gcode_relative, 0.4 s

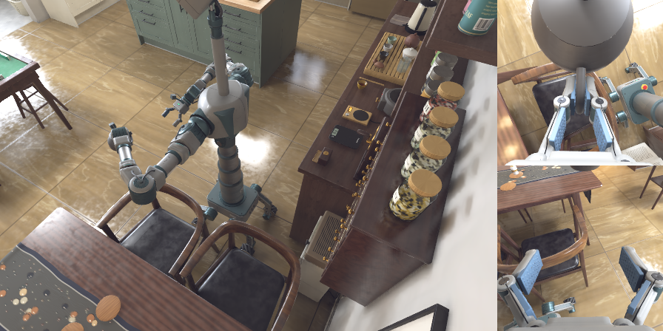R 337 76 1044, 27 87 -41, 95 -30 -2, 96. L 364 366 1094, 43 -19 -88, -42 -91 -1, 8. Base. Camera -662 903 2268, 30 -51 -81, -87 -49 -1

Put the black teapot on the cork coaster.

T1 G91 G1 X0.1 Y2.1 Z-0.2
T2 G91 G1 X-0.2 Y2.3 Z-1.1 A-0.1 B0.2 C0.0 S0.3
M100 (base) -0.1 1.4 0.0
